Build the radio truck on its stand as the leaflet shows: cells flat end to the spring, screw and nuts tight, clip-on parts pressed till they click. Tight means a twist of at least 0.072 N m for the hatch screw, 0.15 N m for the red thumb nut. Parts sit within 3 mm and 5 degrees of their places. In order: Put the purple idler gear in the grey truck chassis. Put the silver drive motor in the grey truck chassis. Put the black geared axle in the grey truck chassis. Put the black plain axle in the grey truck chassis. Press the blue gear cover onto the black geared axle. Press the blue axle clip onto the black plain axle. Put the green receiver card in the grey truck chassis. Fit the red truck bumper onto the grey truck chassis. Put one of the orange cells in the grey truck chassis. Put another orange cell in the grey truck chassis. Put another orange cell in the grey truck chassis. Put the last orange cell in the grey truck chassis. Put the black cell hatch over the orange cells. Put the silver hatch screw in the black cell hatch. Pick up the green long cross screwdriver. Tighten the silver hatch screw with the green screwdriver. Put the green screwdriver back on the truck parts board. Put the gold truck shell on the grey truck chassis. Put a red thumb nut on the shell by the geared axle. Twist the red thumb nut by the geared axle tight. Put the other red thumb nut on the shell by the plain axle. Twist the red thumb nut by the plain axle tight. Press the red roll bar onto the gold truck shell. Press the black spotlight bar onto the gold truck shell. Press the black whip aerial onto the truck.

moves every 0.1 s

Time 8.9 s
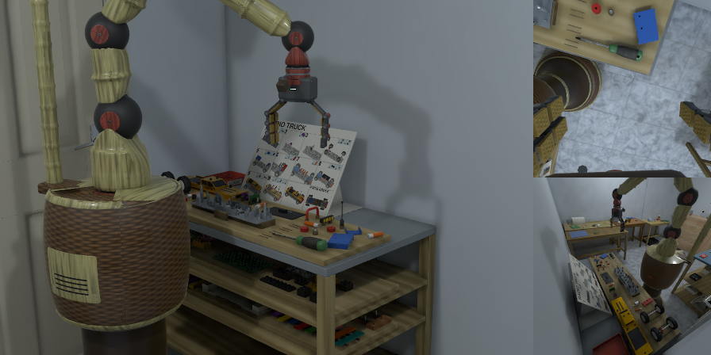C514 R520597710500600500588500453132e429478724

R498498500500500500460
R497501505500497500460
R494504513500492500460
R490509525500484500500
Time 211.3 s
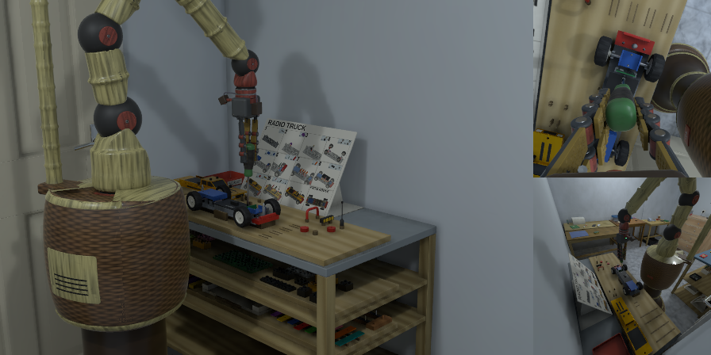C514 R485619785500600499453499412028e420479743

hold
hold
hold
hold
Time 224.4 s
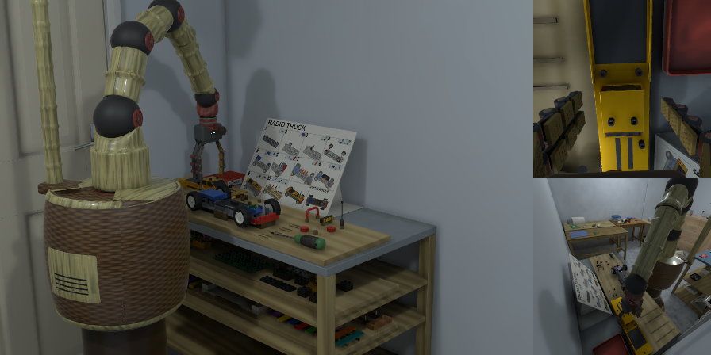C514 R448656878500600500572500569096e423514805

hold
R502499499
hold
hold
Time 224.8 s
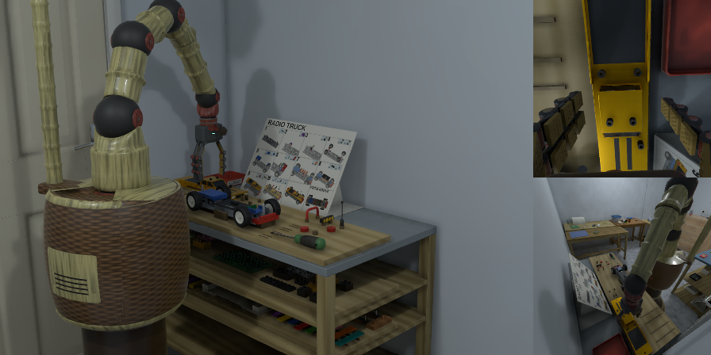C514 R448656879500600500572500569096e424514805

hold
R500506498
R500513498
R500518498
R501516499
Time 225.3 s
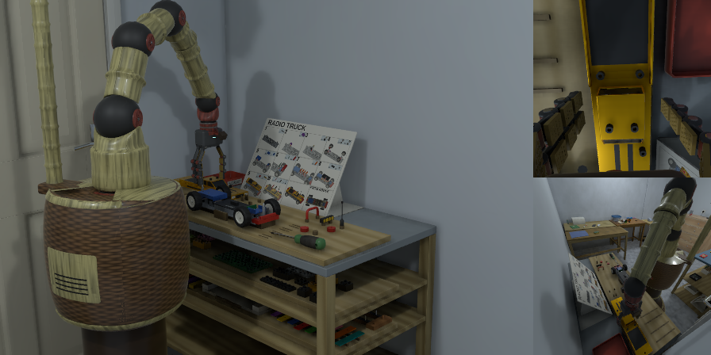C514 R448661879500600500572500569096e424517807

R500514498
R500511498
R500505499
hold
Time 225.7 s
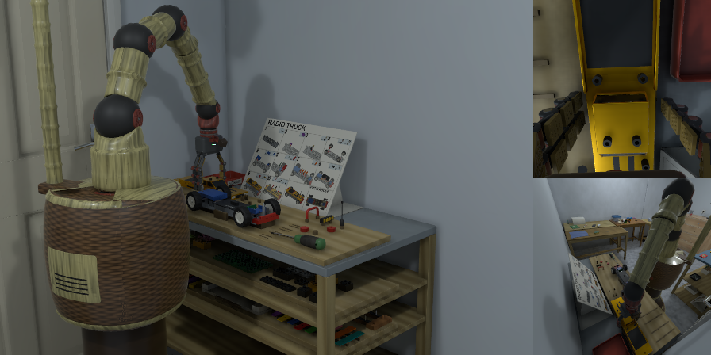C514 R448666878500600500572500569096e425521809

Re499507498
R500498498501500500460
R500498498501500500460
R501498499500500500460
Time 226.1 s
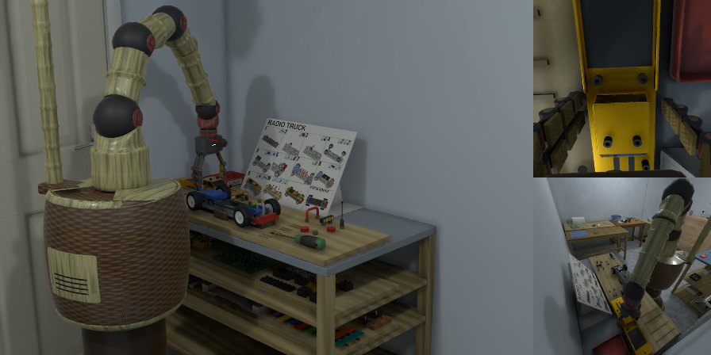C514 R448666878500600501572499569096e425521808

hold
R500499499500500500460
R500498499500500500460
R500497498500500500460
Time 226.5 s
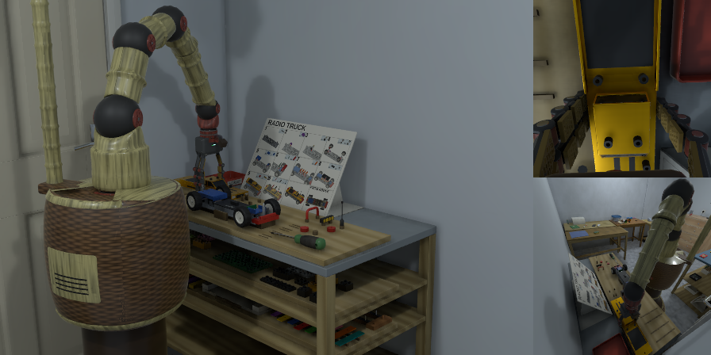C514 R448667878500600500572500569080e425521808

R500498498500500500490
R501498499500500500490
R501498499500500500490
hold
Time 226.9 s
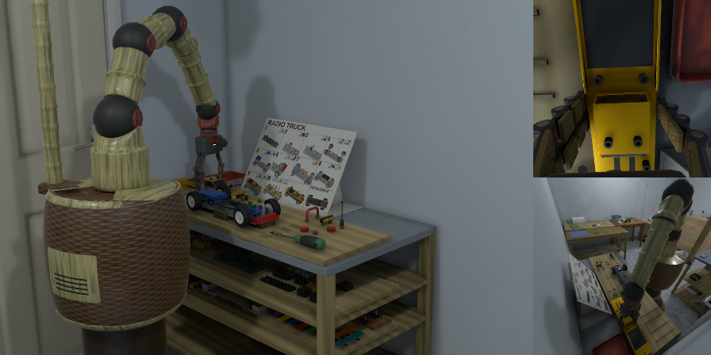C514 R448666878500600500572500569079e425521808

hold
hold
hold
hold
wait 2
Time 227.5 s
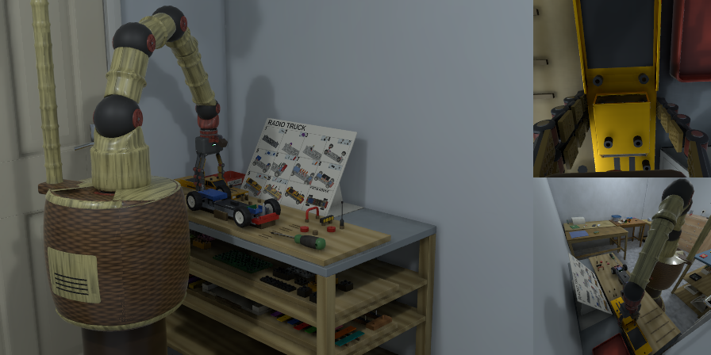C514 R448667878500600500572500569079e425521808

R500497498
hold
R500497499
hold
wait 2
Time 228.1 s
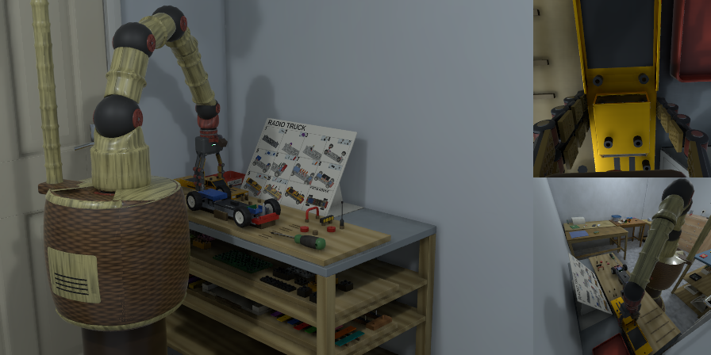C514 R448666878500600500572500569079e425521808

hold
hold
hold
hold
hold
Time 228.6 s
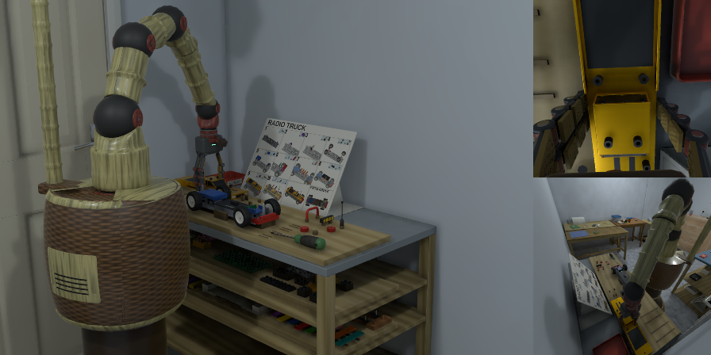C514 R448666878500600500572500569079e425521808

hold
hold
hold
hold
hold
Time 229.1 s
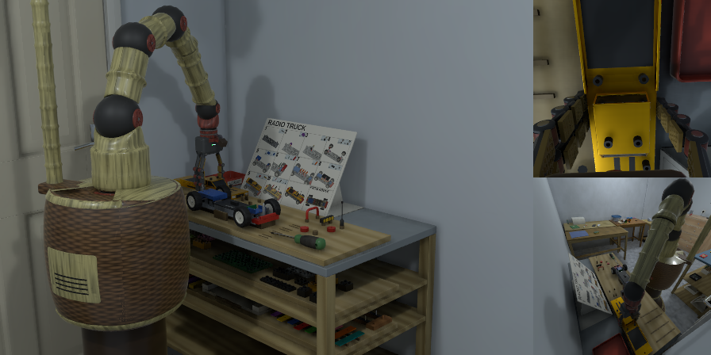C514 R448666878500600500572500569079e425521808

R500487498
R501476496
R506464488
R512461476500501500500
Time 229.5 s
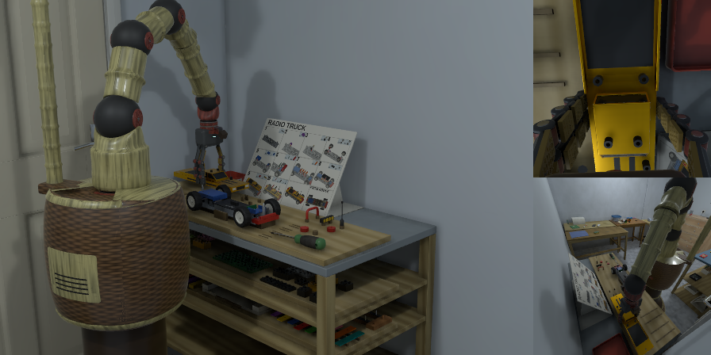C514 R449657875500600500572499569079e424515804

R518465463
R522475455
R525484450
R526487449499501500500
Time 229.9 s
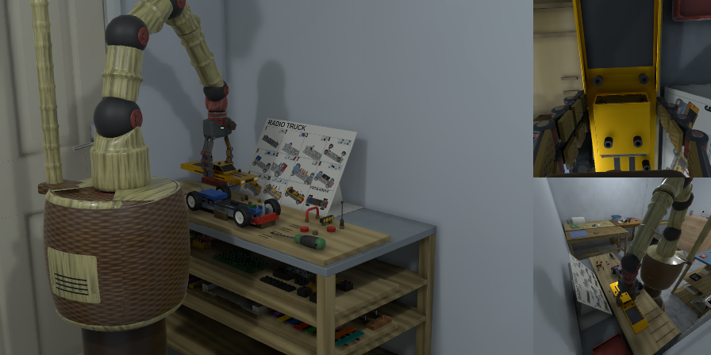C514 R459647857500600501573499568079e426504791

R526489449
R525489449
R525489448498501500500
R526488448
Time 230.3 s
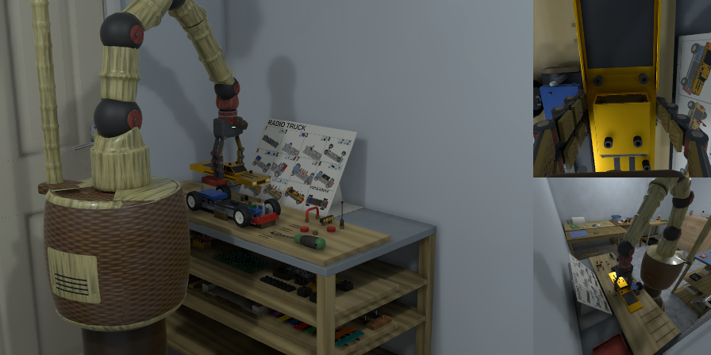C514 R469643836500600500574500567079e430497778

R526488448
R525490449499501499500
R525494449
R524499452
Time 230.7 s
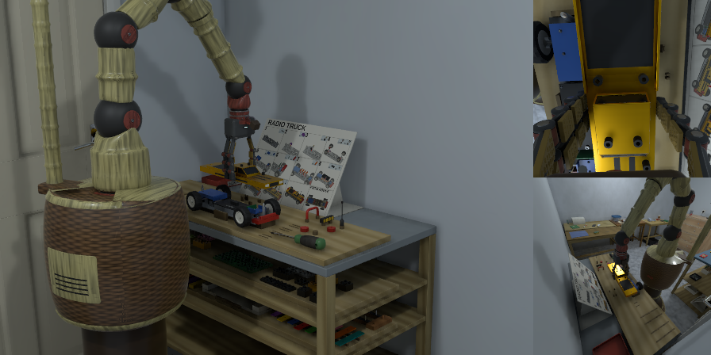C514 R480640816500600501574499567079e432492766

R518508464
R510515479
R504512491
R501504497
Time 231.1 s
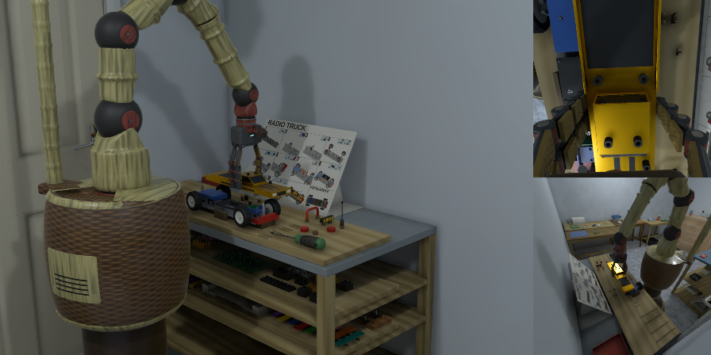C514 R484645808501600500575500567079e436494763

hold
hold
hold
hold
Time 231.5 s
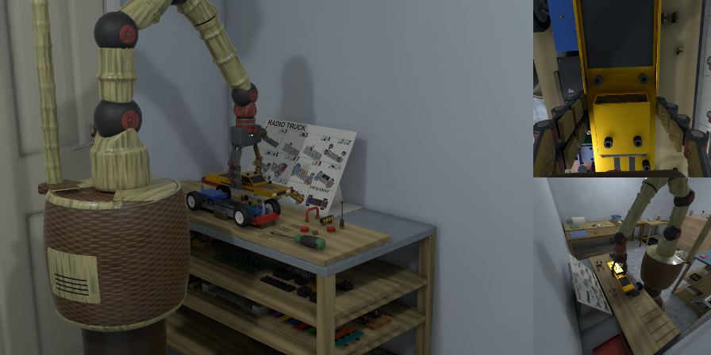C514 R484645808501600500575500567079e436493763

R499499500
R499499501
hold
hold
hold
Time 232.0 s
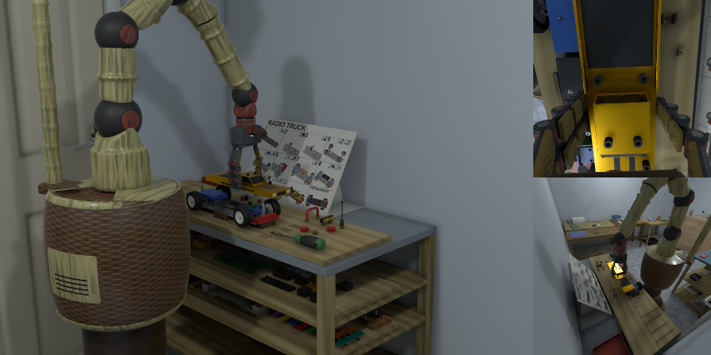C514 R484645808501600499575500567079e436494764

hold
R492499493
R485500487
R479502481
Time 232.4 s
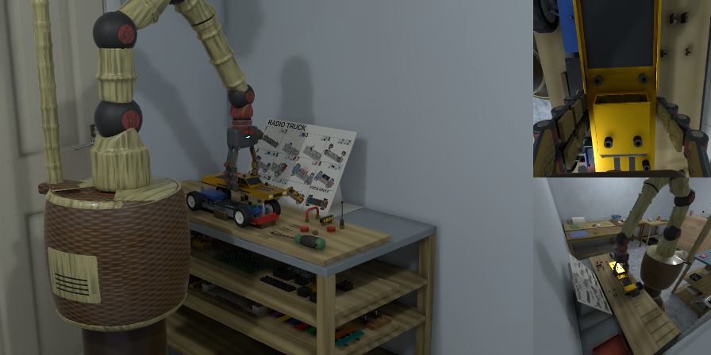C514 R480646805501600500575500567079e434493762

R477503479
R480506481
R485508487
R492509493
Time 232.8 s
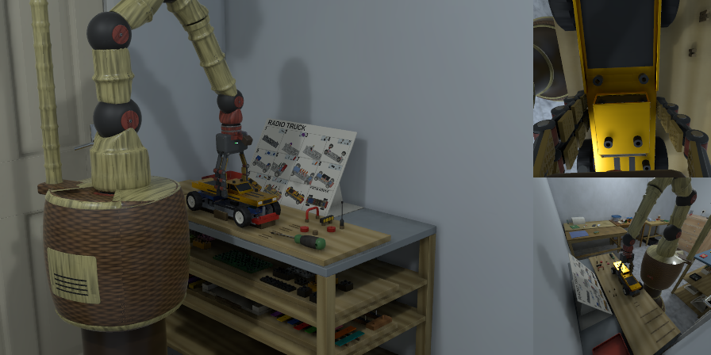C514 R473649799501600500575499567079e431492759

R497508497
R500506498500501501500
R501503498
R500501499500500500500
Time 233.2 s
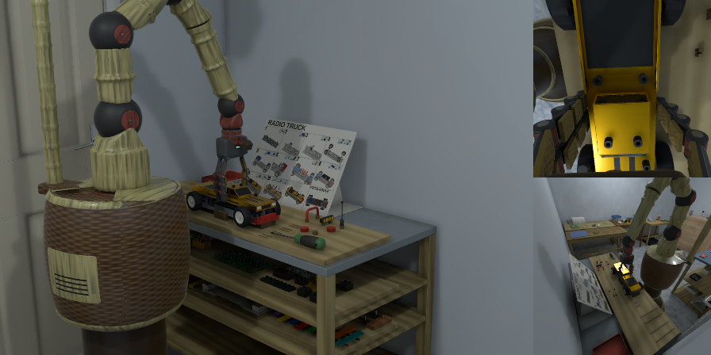C514 R473652798500600500575500566079e433493761

R500499500
R499500500
hold
R498500499
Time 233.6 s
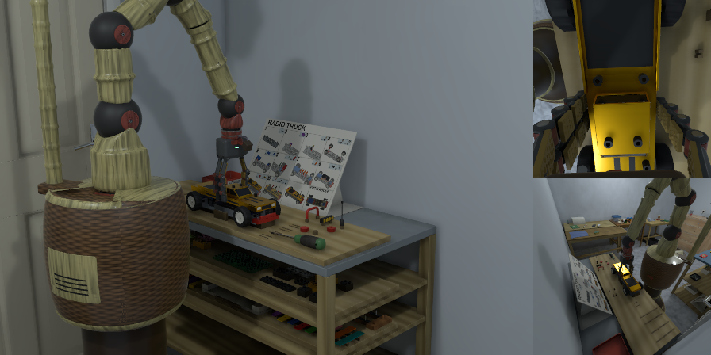C514 R472652798499600500575500566079e433494761

R498500498
R498500497
hold
R500500498
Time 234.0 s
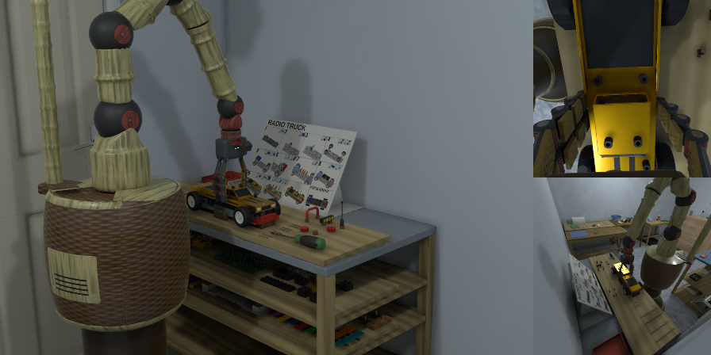C514 R472653798500600500575500566079e433494761

R501499500
hold
R501498501
R500500500
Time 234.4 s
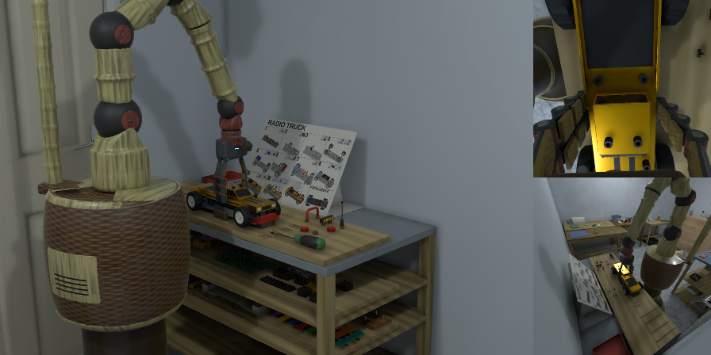C514 R472653798500600499575501566079e433494761

R499501500
R499502499
R500502499
hold
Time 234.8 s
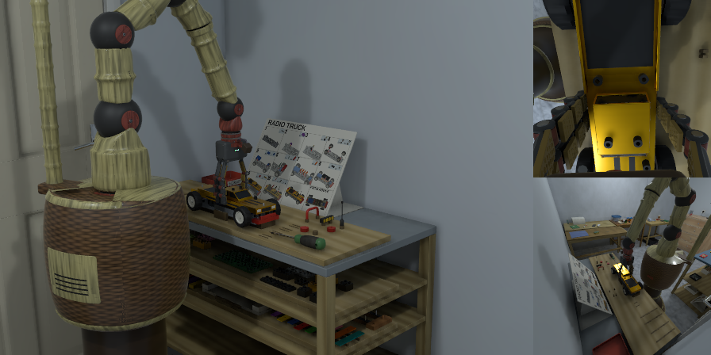C514 R472654798500600499575500566079e434495762

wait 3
R499500499500500500510
R499500499500500500509
hold
hold
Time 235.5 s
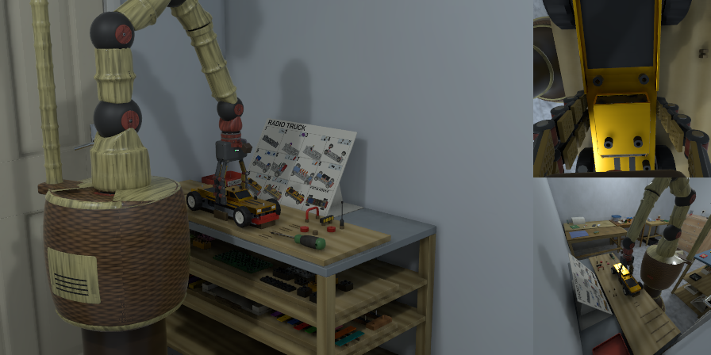C514 R472655798500600499575500566082e434495762

hold
hold
hold
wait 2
R500490500
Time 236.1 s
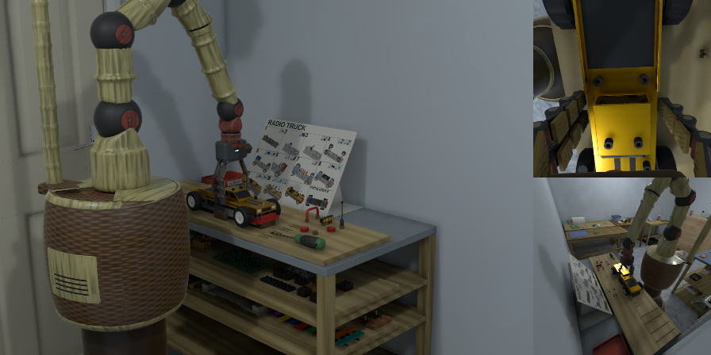C514 R472655798500600499575500566089e434495762

R500481500
R500474499
R500473497
R510471492500497500500
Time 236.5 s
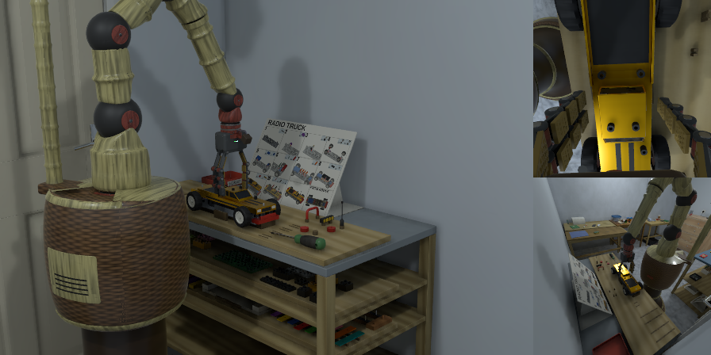C514 R472646798501600499575500566089e429490757

R521473483500494500460
R534484473500490500460
R542498467500488501460
R546508464499487501500
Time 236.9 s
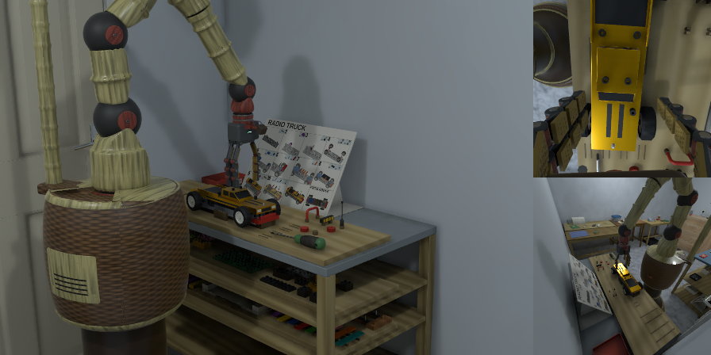C514 R482639790500600500567500574089e432488751

R547511464499487499500
R546511464499486498460
R544510464500486499463
R544510464500487499500
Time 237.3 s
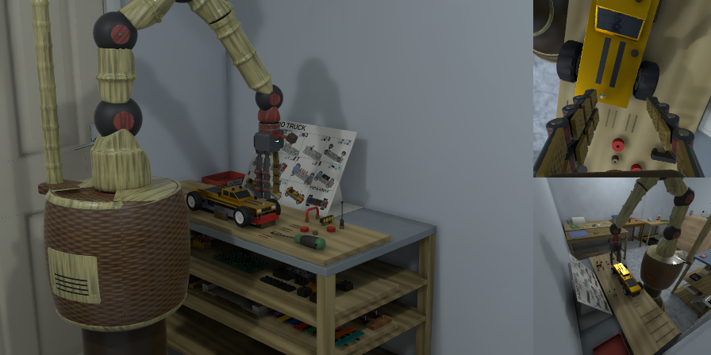C514 R502644776499600500552500586062e445493748

R545512464499487499500
R544515466499487499500
R540518469499488499500
R529521476499491499500
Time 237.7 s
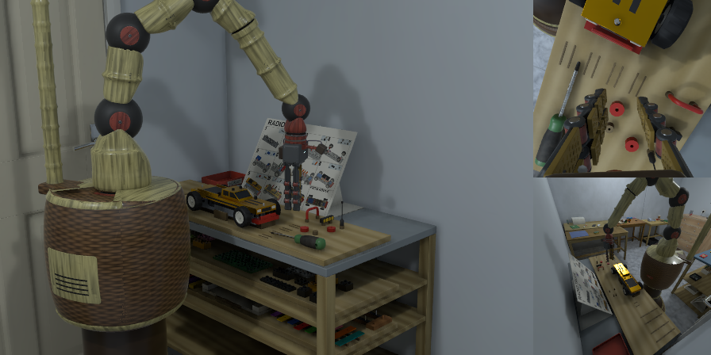C514 R522650760499600501533500594038e458500744

R517521485499494498500
R506514494
hold
hold
